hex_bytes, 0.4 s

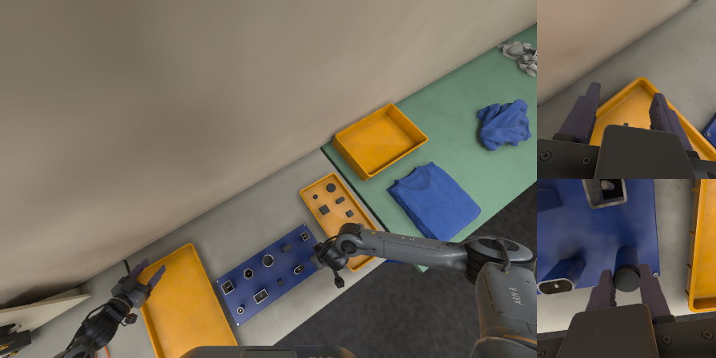R 196 878 13, 0 100 0, 85 0 53, 30. L -405 800 -22, 25 62 75, 95 0 -31, 59. Base. Head 0 69. Camera 970, 0 93 36, 100 0 0

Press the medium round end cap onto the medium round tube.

800800800800800800828800800800800800800601800800800800800
